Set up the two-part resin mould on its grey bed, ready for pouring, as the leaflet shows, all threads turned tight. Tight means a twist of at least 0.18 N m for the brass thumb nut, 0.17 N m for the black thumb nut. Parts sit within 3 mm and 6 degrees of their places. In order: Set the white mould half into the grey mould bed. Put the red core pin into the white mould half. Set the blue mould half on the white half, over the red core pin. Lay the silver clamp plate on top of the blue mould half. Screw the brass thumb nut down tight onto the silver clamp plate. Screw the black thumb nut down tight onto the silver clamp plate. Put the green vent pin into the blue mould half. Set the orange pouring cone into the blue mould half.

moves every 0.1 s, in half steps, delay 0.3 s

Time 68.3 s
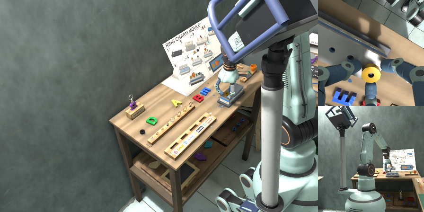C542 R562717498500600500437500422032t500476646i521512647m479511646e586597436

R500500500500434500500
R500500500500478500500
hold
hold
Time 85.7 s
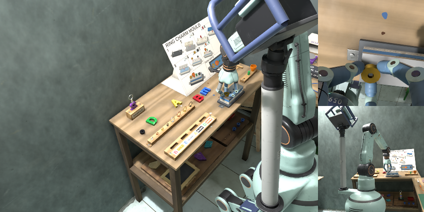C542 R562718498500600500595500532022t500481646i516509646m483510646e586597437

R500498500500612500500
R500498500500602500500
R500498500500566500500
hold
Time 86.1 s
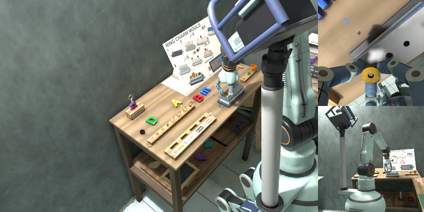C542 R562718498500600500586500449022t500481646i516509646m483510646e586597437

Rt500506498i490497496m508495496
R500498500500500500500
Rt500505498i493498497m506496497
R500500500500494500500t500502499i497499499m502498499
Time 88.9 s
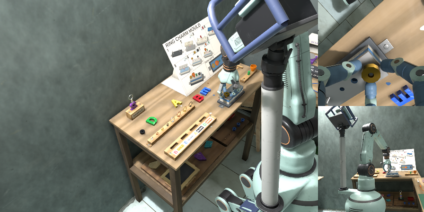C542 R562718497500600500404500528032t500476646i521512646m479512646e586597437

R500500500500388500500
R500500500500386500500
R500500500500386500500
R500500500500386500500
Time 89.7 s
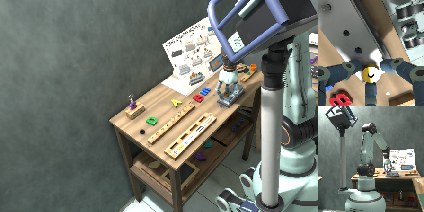C542 R562718498500600500487500401032t500476646i521512646m479512646e586597437

R500500500500500500500
hold
Rt500505500i496498500m504498500
R500500500500502500500
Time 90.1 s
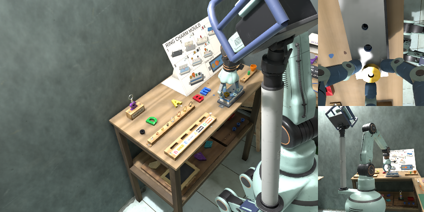C542 R562718497500600500516500401032t500476646i521512646m479512646e586597437

R500500500500506500500i496498500m504498500
R500500500500514500500t500502500i496498500m504498500
R500500500500526500500t500504498i495497498m505498498
R500500500500546500500t500512494i485492492m515491492
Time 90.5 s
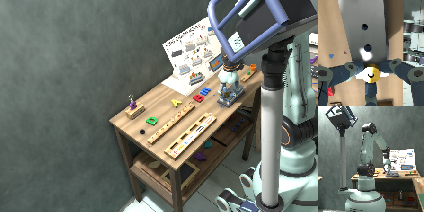C542 R562718498500600500515500401026t500480647i518510647m482510647e586597437

R500500500500566500500t500520489i475487484m524485484
R500500500500588500500t500522488i472485481m526483481
R500500500500602500500
R500498500500608500500i473486482m525484482
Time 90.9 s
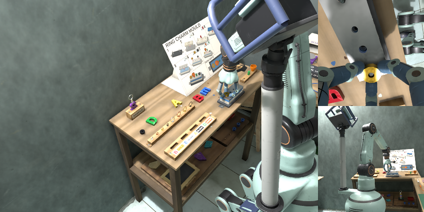C542 R562718498500600500488500401022t500481646i517509646m484510646e586597437

R500498500500610500500
R500498500500610500500
R500498500500610502500
R500498500500610502500
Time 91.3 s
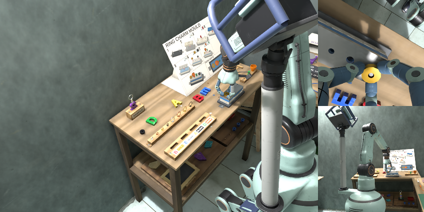C542 R562718498500600500422500437021t500482646i516509646m484510646e586597437

R500498500500610500500
R500498500500608500500
R500498500500608500500
R500498500500610500500
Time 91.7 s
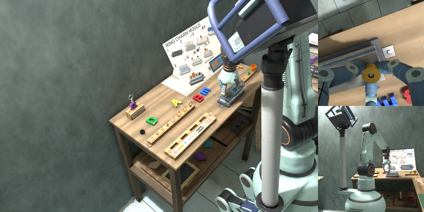C542 R562718498500600500401500515021t500482646i516509646m484510646e586597437

R500498500500606500500
R500498500500592502500i473487482m524483482
R500498500500576502500
R500498500500568500500
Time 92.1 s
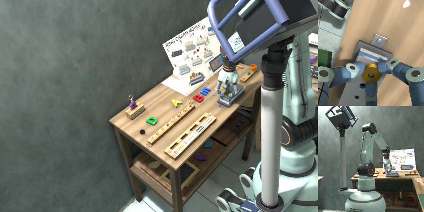C542 R562718497500600500444500583021t500482646i517508646m484510646e586597437

R500498500500562500500
R500498500500548500500i472489482m523481483
R500500500500480500500
hold
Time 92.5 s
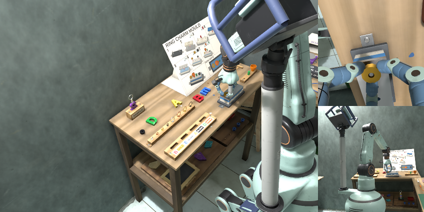C542 R562718497500600500497500600021t500482646i517507646m485511645e586597437

hold
hold
hold
R500500500500514500500
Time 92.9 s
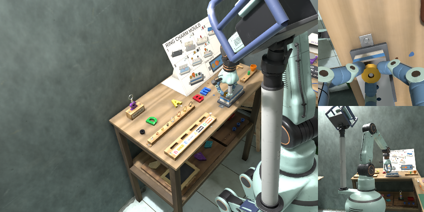C542 R562718497500600500494500600021t500482646i516509646m484509646e586597437

R500500500500526500500
R500500500500532500500
R500500500500532500500
R500500500500532500500i471489482m523480483
R500500500500532500500
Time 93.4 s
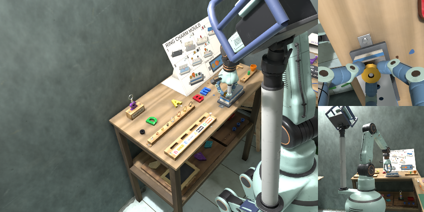C542 R562718497500600500503500600021t500482646i517508646m484510646e586597437

R500500500500524500500
R500500500500516500500i470491482m521479483
R500500500500512500500
R500500500500512500500i469492482m520477483
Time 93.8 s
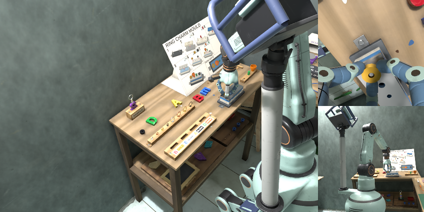C542 R562718497500600500526500596021t500482646i517507646m485511646e586597437

R500500500500498500500
Ri469493482m520476482
hold
R502500500500500500500
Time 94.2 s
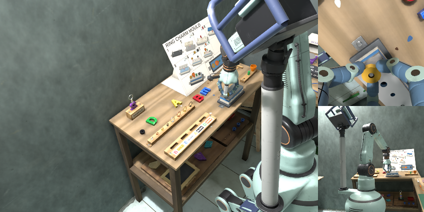C542 R562718497500600500536500593021t500482646i517506646m486512646e586597437

Rt501521489i469494482m520475482
R500500500500506500500t501522488i468493481m521474481
R500500500500516500500
R502500500500524500500
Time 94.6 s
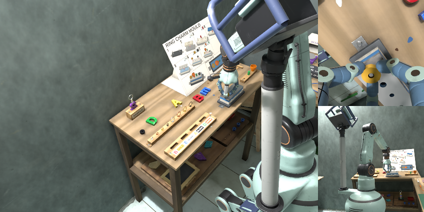C542 R562718497500600500532500595021t500482646i517507646m485511646e586597437

R502500500500528500500t501522488i468495481m521473480
R502500498500526500500
R500500500500492500500
Rt501522488i468497482m520471480
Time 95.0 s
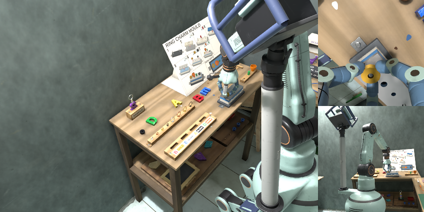C542 R562718498500600500541500591021t500482646i517506645m485512646e586597437

hold
hold
Rt501522488i470498482m521471479
Rt500514493i481495490m516482488
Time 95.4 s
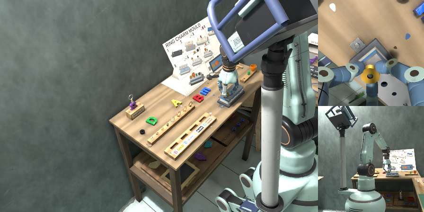C542 R561718498500600500541500591021t500482646i515506645m484511646e585597437

R504498498t500502499i496500499m503496499
Rt500498500i501501500m499501500
R502494498t500496500i502503500m496501500
R496486496i502503500m496501500
R481472492i501502499
R458466484
R425474471i501501500
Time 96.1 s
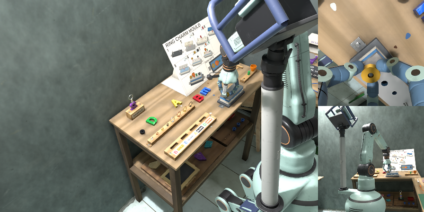C542 R562718498500600500542500591026t500479646i519507646m482513646e586597437

R402486461t500499501i502502501m499499500
R393496454i502503501
R389498454t500498500
R387500454t500499500
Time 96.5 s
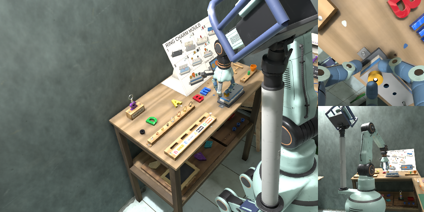C542 R552712494500600500542500591030t500477646i519509645m480514646e586596433

R389502454i501501500
R389502454
R387500454
R387500454
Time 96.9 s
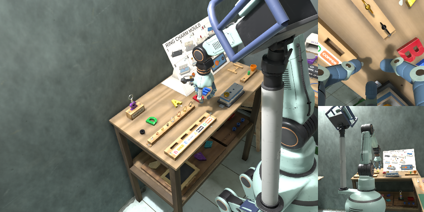C542 R529711484501600500542499591033t500475646i521511646m479513646e580598435

R389502456500498502500
R387502454
R389500454
R389502454
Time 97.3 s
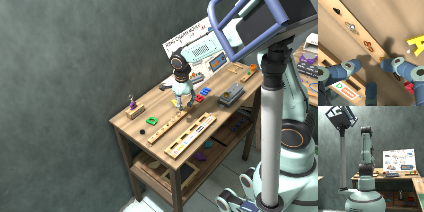C542 R505711474501600500542499591034t500475646i522512646m479513646e569602437

R391504456
R396508457
R406514461
R427522471
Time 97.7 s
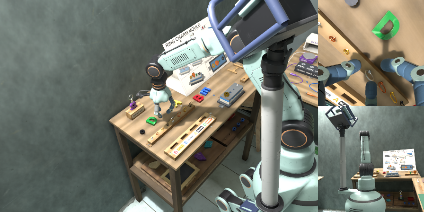C542 R480711464501600500541499591034t500475646i522512646m479513646e554610437

R448528481
R475530490
R494526497
R500514500
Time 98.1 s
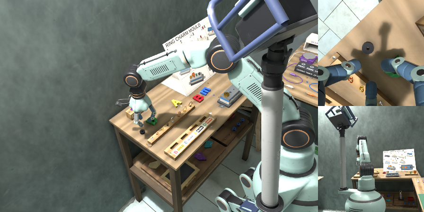C542 R460714455501600500541499591034t500475646i522512646m479513646e539621436

R500504502
hold
hold
R506518501
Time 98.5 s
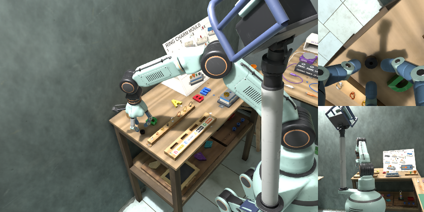C542 R457719454500600500541500591034t500475646i522512646m479513646e536625435

R510534501500498502500
R506538501
R502534500
R500528500
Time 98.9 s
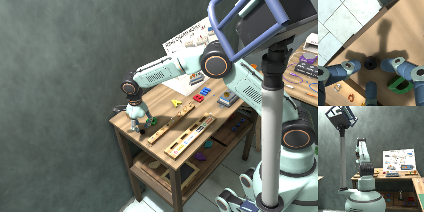C542 R458722454500600500541500591034t500475646i522512646m479513646e536625436

R500518500
R500508500
R500502500
hold
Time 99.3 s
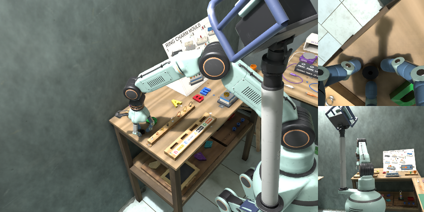C542 R458729454499600500540500592034t500475646i522512646m479513646e535627436

hold
Rt500505500i492496500m504497500
hold
Rt500505500i496498500
Rt500505500i496498500m504498500
Rt500505500m504498500
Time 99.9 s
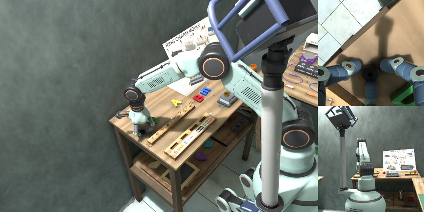C542 R458729454499600500540500592029t500477647i519511647m480512646e534627437

Rt500501499i498499499m501499499
Rt500503498i494497497m505496497
Rt500506497i490494495m509494495
Rt500509496i489494494m511494494
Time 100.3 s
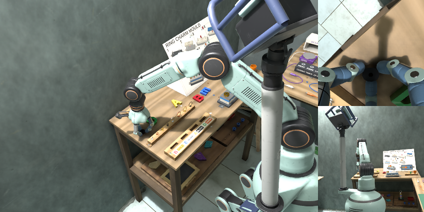C542 R458729454499600500540500592022t500482647i516509647m483510647e534627436

Rm510494495
R500498500
R500494500
R502480500500496500500
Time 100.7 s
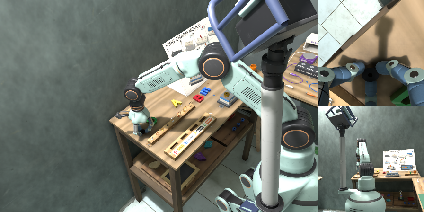C542 R458729454499600500540500592020t500482646i515508646m484509646e534627436

R506460501500488500500
R523442512500472500500
R551434527500452498500
R578440539500438498500
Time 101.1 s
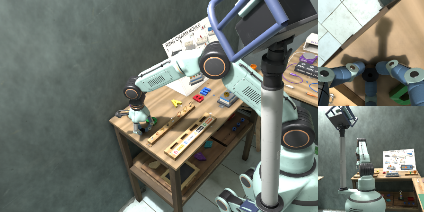C542 R458726454499600500538500593020t500482646i514508646m484509646e535626436

R595456547500428498500
R601472551500420498500
R603484553500414498500
R603492553500410498500
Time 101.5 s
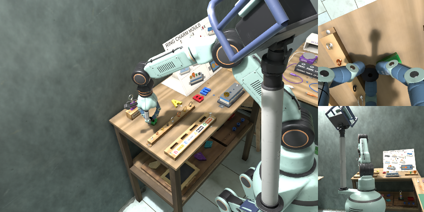C542 R471713461499600500501500600020t500482646i514508646m484509646e545616437

R603496553500408498500
R603500553500406498500
R601500551502404498500
R599500549502406498500
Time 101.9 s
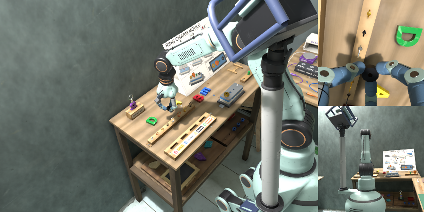C542 R493710472499600500439500580020t500482646i514508646m484509646e561606438

R599500551502404498500
R599500551500406498500
R601500553500406498500
R603500553502404498500
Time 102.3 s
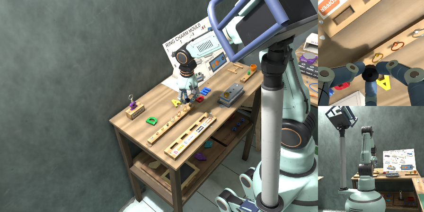C542 R516710483499600500402499520020t500482646i514508646m484509646e573601438

R603502553502406498500
R605500552502410498500
R605500552502416498500
R603500555502420498500
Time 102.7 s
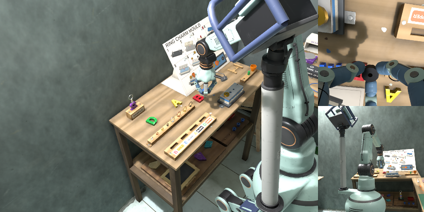C542 R538710495499600500413499451020t500482646i514508646m484509646e581598437

R599500553502428498500
R591502548502440498500
R578504539502454498500
R557510529502470498500
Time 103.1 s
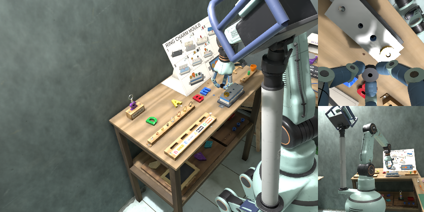C542 R560710506499600500457499410020t500482646i514508646m484509646e585598438

R528518518500488498500
R511520507500496498500
Ri491494495
R500502500
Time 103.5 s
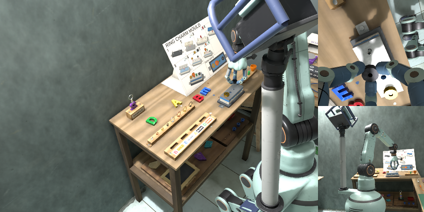C542 R575711514499600500486500401020t500482646i514508646m484509646e587599442

hold
hold
R502500500
R506502501
R510502503
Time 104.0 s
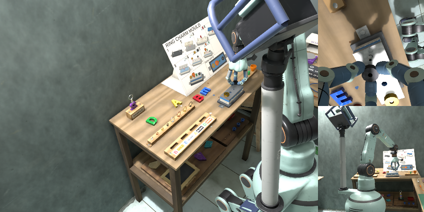C542 R576713514500600500487500401020t500482646i515508646m484509646e587600444

R511502505
R511502505
R511502505
R506502503
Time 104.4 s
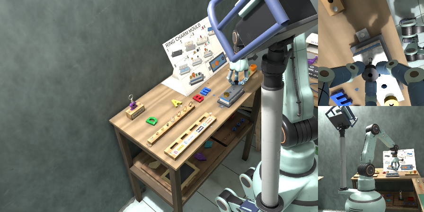C542 R577714515500600500486500401020t500482646i515508646m484509646e587600445

R502502502
R500504500
R500506500m508494496
R500508500
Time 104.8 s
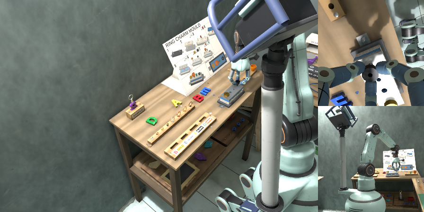C542 R579714516500600500486500401020t500482646i515508646m484509646e588600446

R500508500
R500508500
R500508500
R500506500
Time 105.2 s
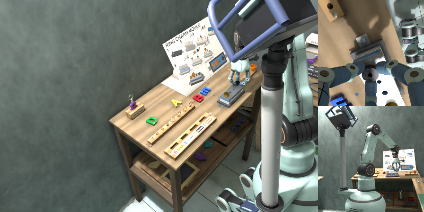C542 R579716516500600500486500401020t500482646i515508646m484509646e588600446

hold
R500500500
hold
hold
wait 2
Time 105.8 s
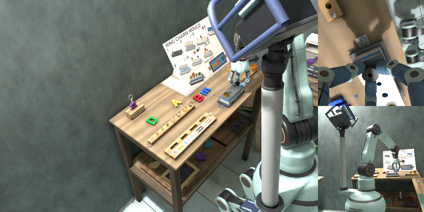C542 R579717516500600500486500401020t500482646i515508646m484509646e588601447

hold
R500500500500516500500t500510495i489494494m511493494
R500500500500538500500i488494494m511492494
R500500500500572500500
R500500500500600500500
R500500500500614500500i488493494
R500500500500616500500
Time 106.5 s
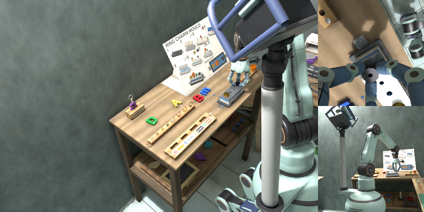C542 R579717516500600500467500406019t500482646i514508646m484509646e587601447

R500500500500618500500
R500500502500616500500
R502500502500618500500
R502500500500616500500
